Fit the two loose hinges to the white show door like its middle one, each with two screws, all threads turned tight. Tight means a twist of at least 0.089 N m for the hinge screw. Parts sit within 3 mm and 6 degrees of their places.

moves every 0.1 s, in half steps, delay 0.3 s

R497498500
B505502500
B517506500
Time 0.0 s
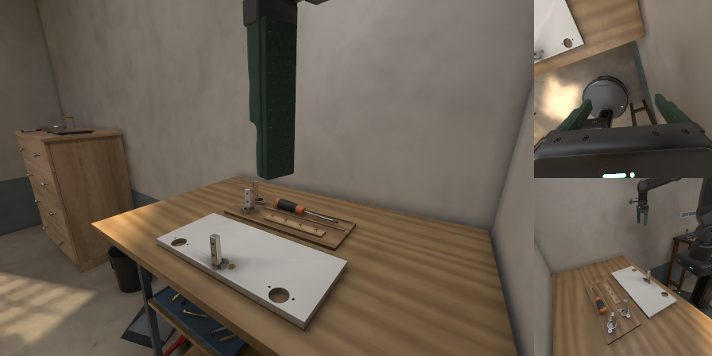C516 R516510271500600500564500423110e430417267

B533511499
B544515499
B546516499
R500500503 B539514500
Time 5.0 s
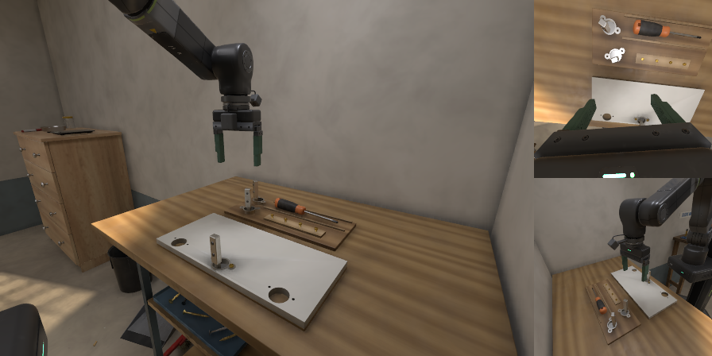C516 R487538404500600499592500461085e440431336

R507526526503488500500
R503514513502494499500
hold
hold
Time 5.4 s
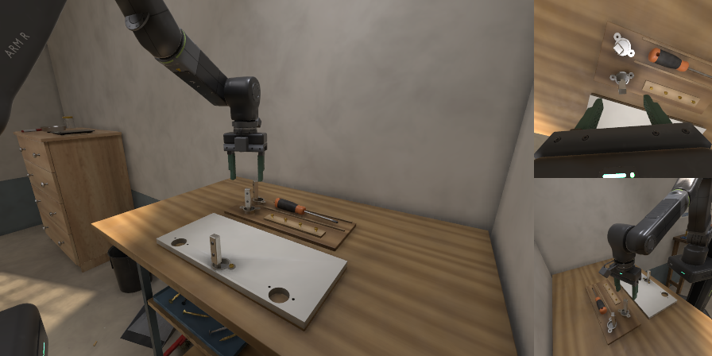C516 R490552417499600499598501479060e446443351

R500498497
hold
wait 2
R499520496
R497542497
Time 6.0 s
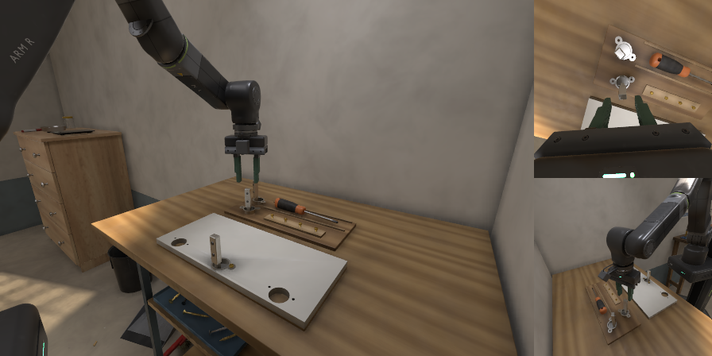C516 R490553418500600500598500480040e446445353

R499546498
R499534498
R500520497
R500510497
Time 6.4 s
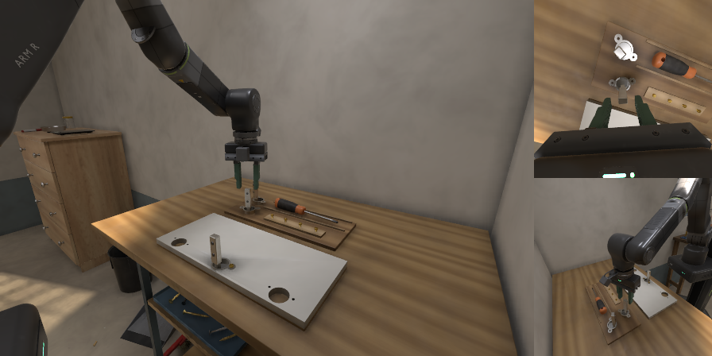C516 R490559418500600500598500480040e447447355

R500504497
hold
R500498497500500500460
hold
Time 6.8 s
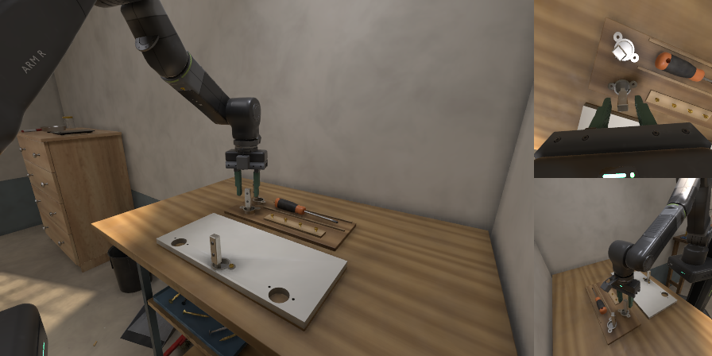C516 R490564418500600500598500480040e447450357

hold
hold
hold
hold
hold
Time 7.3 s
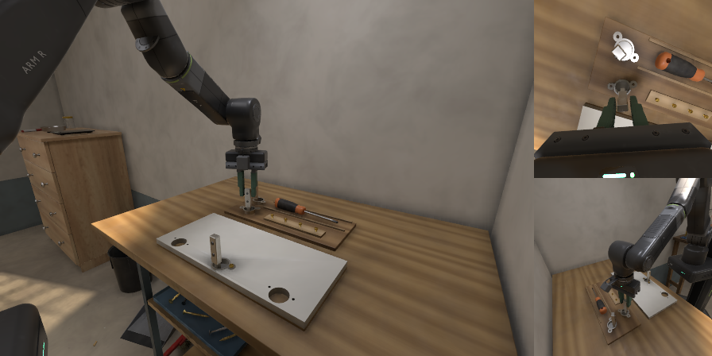C516 R490564418500600500598500480017e448450357

hold
R499486498
R496472495
R488452484500504500500
R475442468500508500500
R453456443500516500500
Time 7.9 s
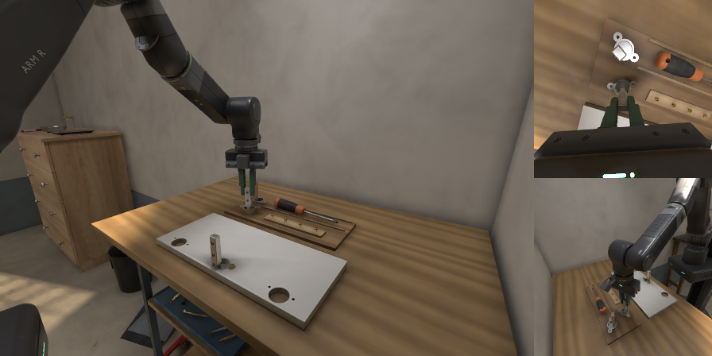C516 R490562418500600500598500480016e447449357

R432482421500522500500
R423496411500526500500
R422496406500526500500
R422496406500524503500
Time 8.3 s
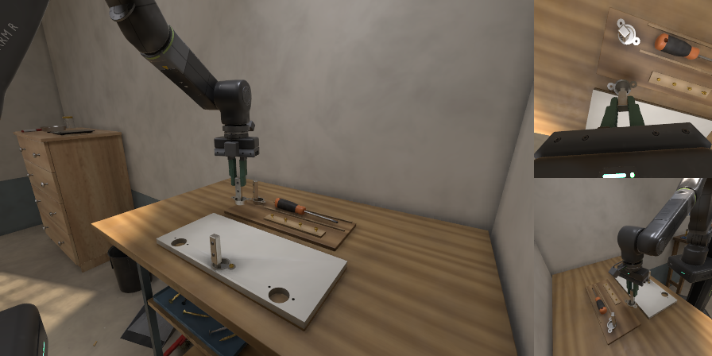C516 R482553410500600500596500471016e443440349

R423498408500524503500
R424500409498526501500
R427502412500524500500
R448516437500516500500
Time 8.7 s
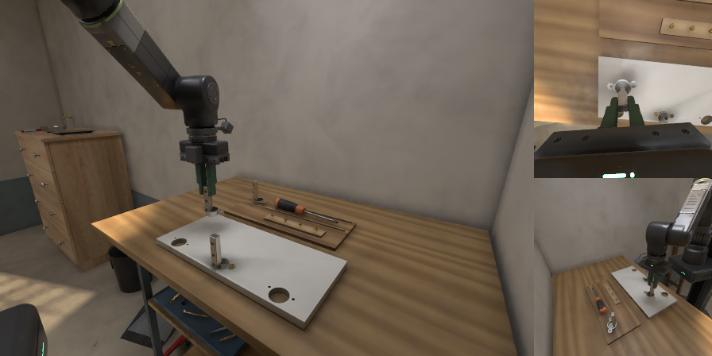C516 R465553390500600500589500454016e433429336

R473532465498508501500
R490530488498504501500
R496516495
hold
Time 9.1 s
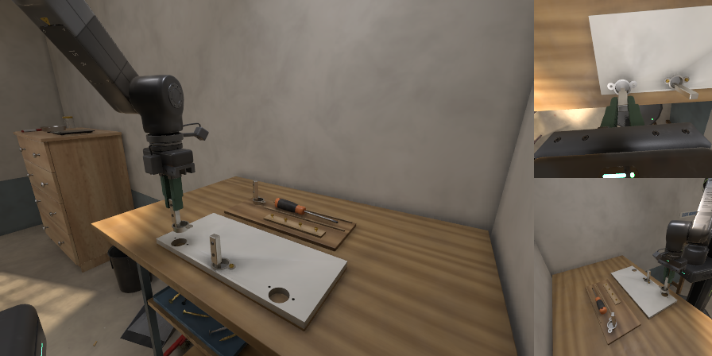C516 R452555375500600500581500441016e426423325

R500500497
hold
hold
R499504498
R499508498
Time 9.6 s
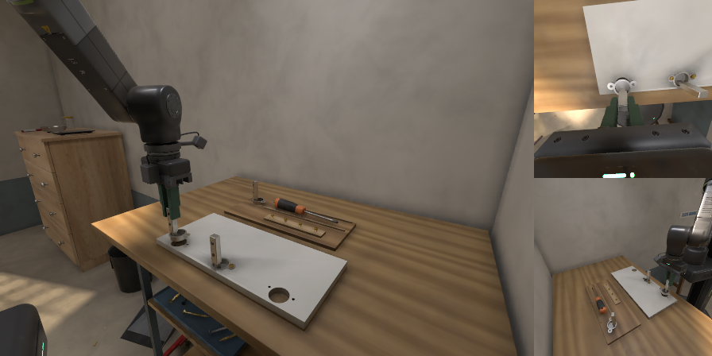C516 R451559374500600500580500440016e426424328

R500512500
R502514499
R500516497
R500514497
R500512500
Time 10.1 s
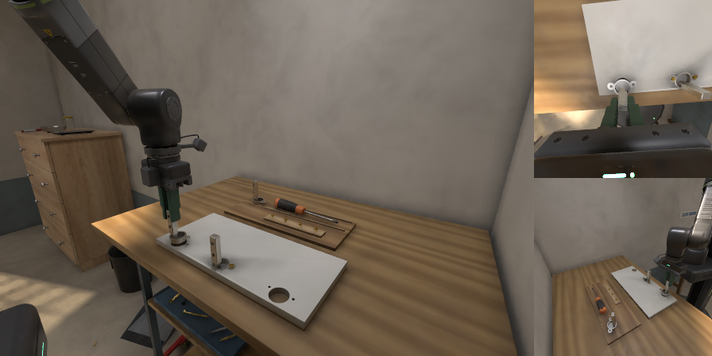C516 R451561374500600500580500440016e426425330

R500510500
hold
hold
R500502497500500500514
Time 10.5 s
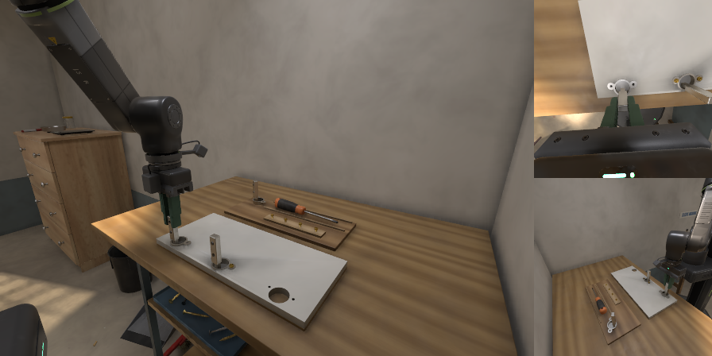C516 R451564374500600500580500440016e427426333

hold
hold
hold
hold
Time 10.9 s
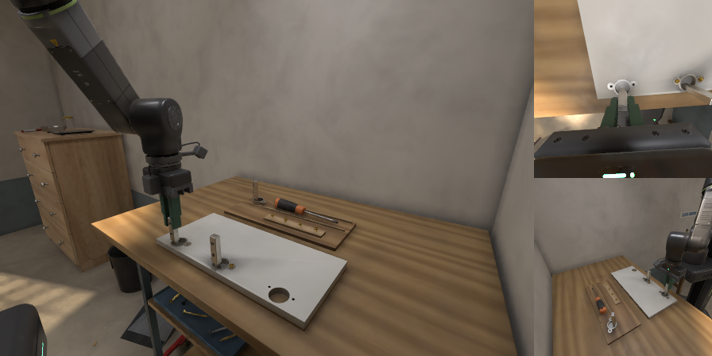C516 R451565374500600500580500440019e427427333

hold
R499474498
R501452502500502500510
R514450519503506500500
R532464543500510500500
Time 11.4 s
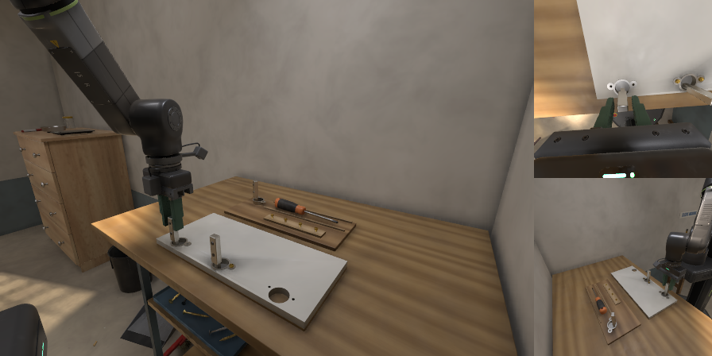C516 R451565374500600499580500440030e427427333

R549480572500516500500
R560492588500520500500
R565496594500520500500
R565496594500520500500
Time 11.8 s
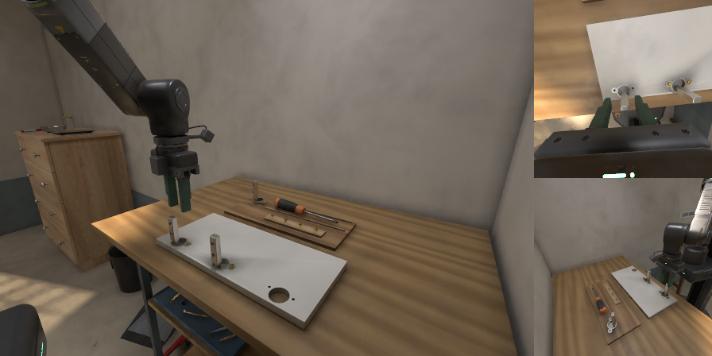C516 R455556379500600500578500437040e427424329

R565496594502522499500
R565496594502522499500
R565494594502522499500
R564494595502520499500
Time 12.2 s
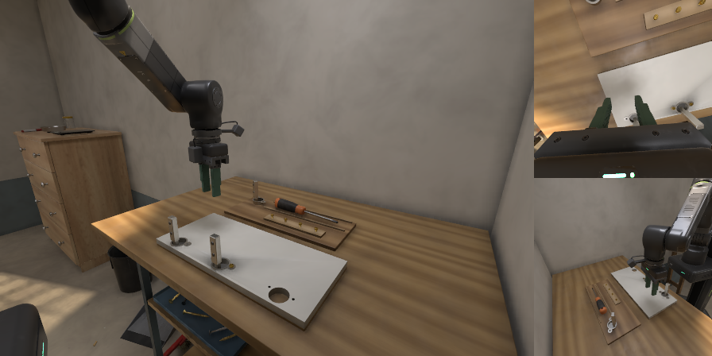C516 R470555401500600499566500425040e434432341

R563494594500520500500
R562494590501520502500
R550496570503516500500
R535496549502512499500
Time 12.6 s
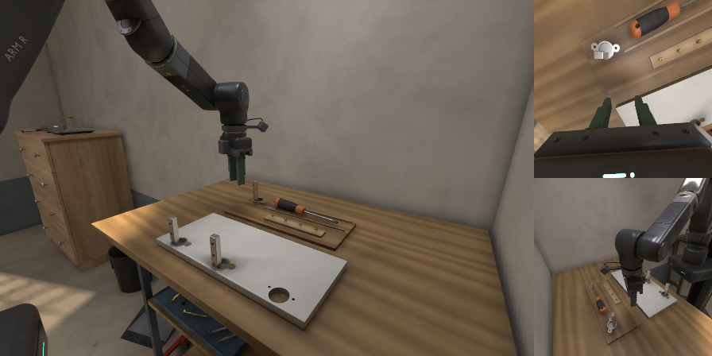C516 R484554422500600499553499415040e442444354

R519494528502508499500
R510496515
hold
R502498499
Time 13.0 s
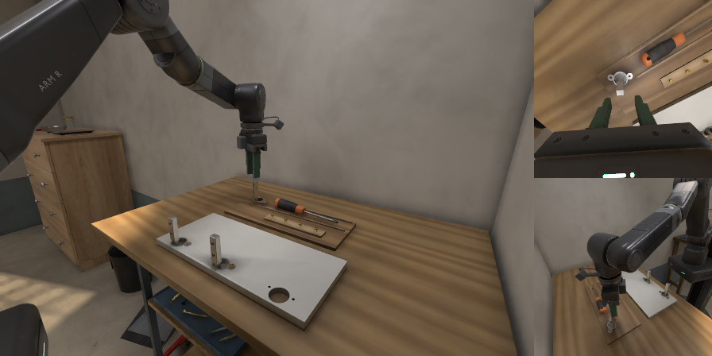C516 R493553436499600499544500410040e448458364

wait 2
R500522497
R500542497
R500546497500502500500
R500534497
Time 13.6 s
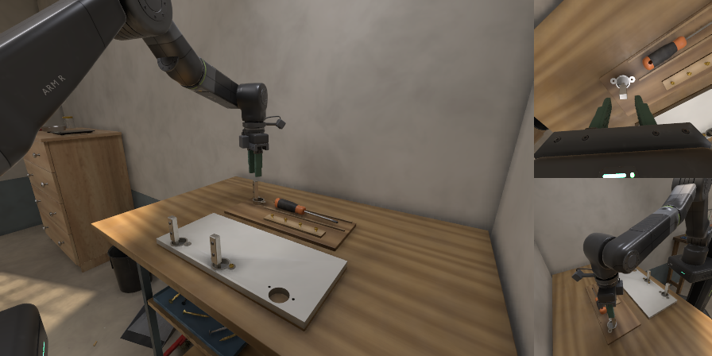C516 R495553438500600500542500409040e449460365

R499522496
R499512496
hold
hold
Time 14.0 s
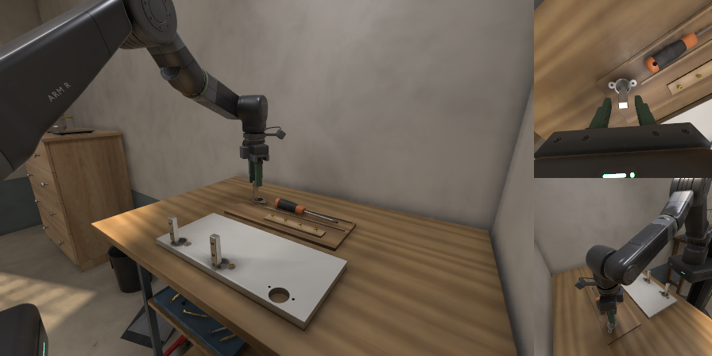C516 R495562438500600500542500409040e450463367

R499498498502500499460
hold
R500496497500500500500
hold
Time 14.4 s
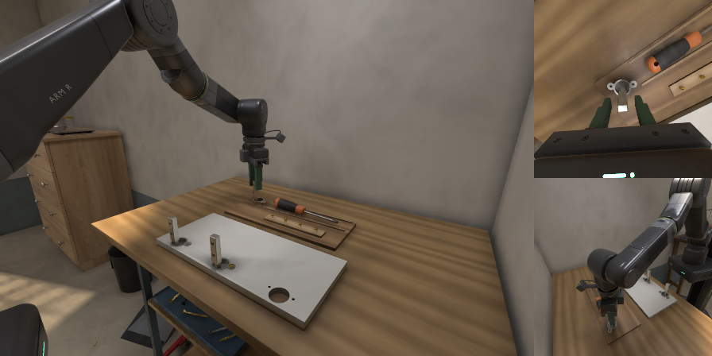C516 R495564438500600500542500409040e450464367

hold
hold
hold
hold
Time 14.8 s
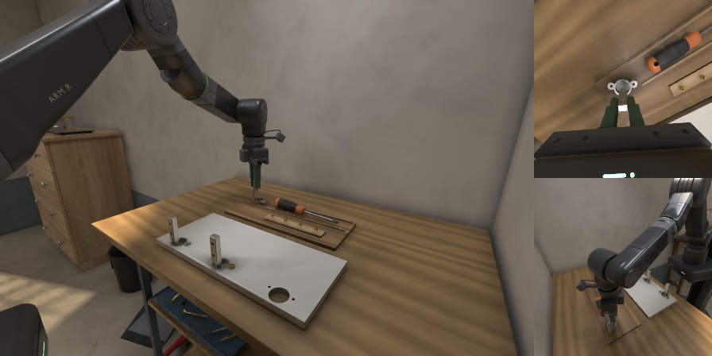C516 R495564438500600500542500409016e450463367

R499486498
R500472494
R502452477500496500500
R506442452500494500500
R510456417500490500500
R513482386500484500500
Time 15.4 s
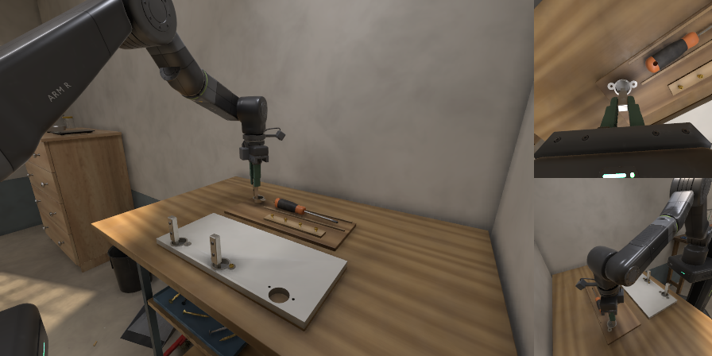C516 R495561438500600500542500409016e450462367

R515494371500482500500
R515496371500484500500
R515498371498484501500
R515498371498482501500
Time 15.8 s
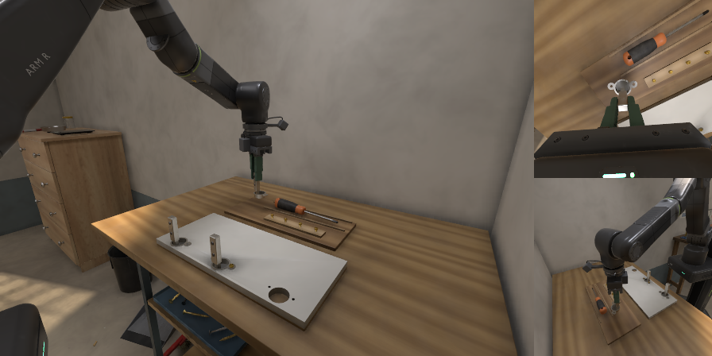C516 R496553425500600500547500412016e450449355

R515496371499482498500
R515496371499484498500
R516498372500484500500
R516498372498482501500
